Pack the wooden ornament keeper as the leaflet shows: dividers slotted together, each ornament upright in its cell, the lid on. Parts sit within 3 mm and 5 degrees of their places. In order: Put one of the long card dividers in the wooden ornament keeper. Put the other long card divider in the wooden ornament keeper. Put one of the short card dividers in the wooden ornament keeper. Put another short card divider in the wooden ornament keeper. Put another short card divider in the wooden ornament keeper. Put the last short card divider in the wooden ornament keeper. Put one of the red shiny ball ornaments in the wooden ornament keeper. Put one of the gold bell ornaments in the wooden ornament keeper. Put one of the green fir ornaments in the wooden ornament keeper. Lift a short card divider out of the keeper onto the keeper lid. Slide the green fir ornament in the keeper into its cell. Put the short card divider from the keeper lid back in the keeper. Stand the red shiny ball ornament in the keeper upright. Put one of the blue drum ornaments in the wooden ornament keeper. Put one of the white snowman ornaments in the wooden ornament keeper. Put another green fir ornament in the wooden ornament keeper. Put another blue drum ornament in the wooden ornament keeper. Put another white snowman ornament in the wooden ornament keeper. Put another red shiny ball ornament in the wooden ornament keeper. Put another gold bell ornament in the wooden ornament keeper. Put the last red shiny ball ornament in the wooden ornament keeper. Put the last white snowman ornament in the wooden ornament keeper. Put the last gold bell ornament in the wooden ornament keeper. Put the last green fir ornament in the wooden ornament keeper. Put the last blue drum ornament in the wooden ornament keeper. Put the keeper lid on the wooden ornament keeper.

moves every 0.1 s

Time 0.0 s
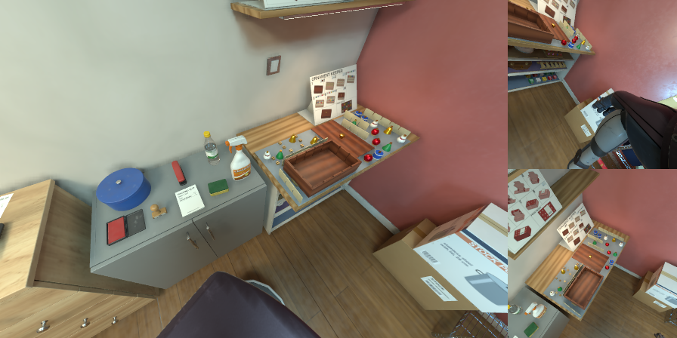C550 R637616242500600500565500576081t513490603i518589604m503590605r489590602l476588586e601534173 E541550

R499500501
B501499501
B503496504
B506491508
B509487512
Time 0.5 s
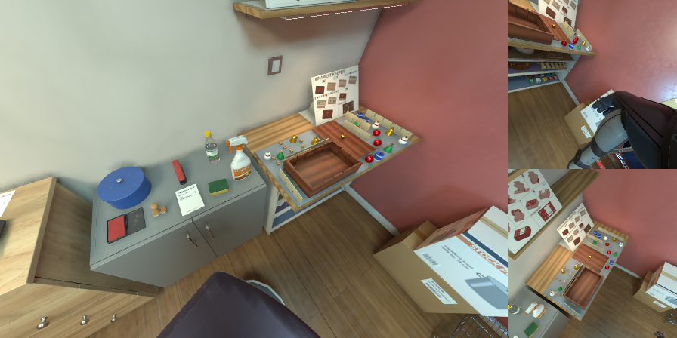C550 R638615242500600500565500576081t513490603i518589604m503590605r489590602l476588586e601534173 E541550

B512483517
B515479520
B519474524
R500500501 B521471528
B524467532
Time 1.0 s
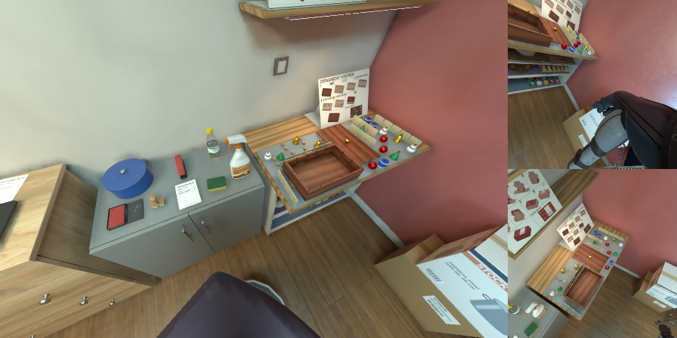C550 R638616242500600500565500576081t513490603i518589604m503590605r489590602l476588586e602534173 E541550

B527464535
B529461538
B532458541
B534455544
B536452546
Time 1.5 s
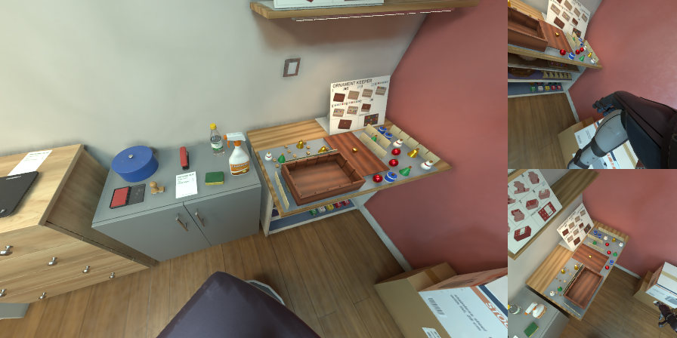C550 R638616242500600500565500576081t513490603i518589604m503590605r489590602l476588586e597534172 E541550

B538449549
B540449551
B541447553
B542445554
B544443555
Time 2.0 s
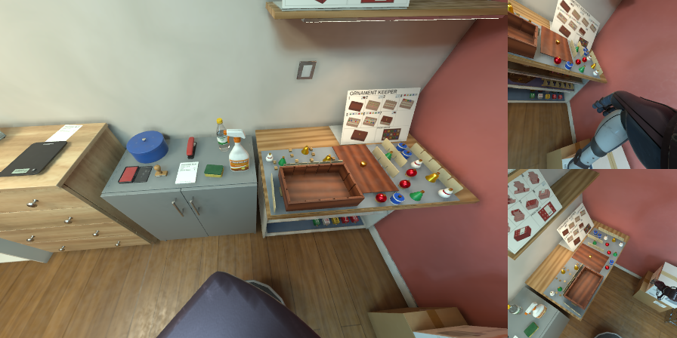C550 R637616242500600500565500576081t513490603i518589604m503590605r489590602l476588586e597534172 E541550

B545442556
B546441558
B545442558
B545442557
B545441558
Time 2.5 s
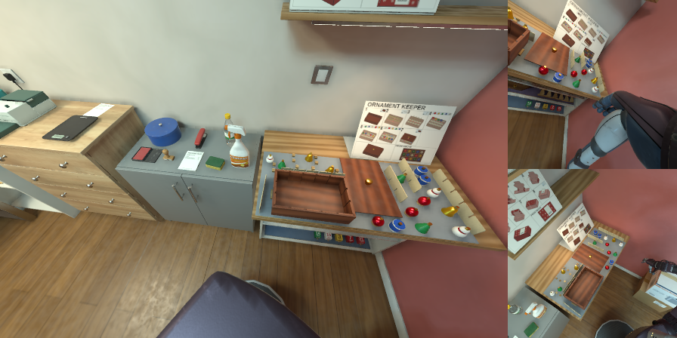C550 R637616243500600500565500576081t513490603i518589604m503590605r489590602l476588586e601534174 E541550

B544443556
B544443556
B543444555
B542446553
B541446552
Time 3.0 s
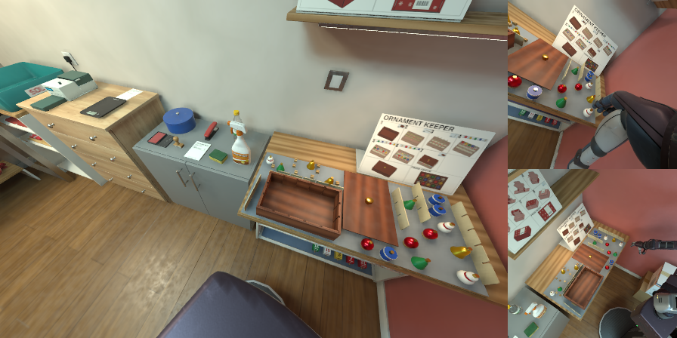C550 R637616243500600500565500576081t513490603i518589604m503590605r489590602l476588586e601534174 E541550

B539449550
B537451548
B535454546
B533456543
B530460539
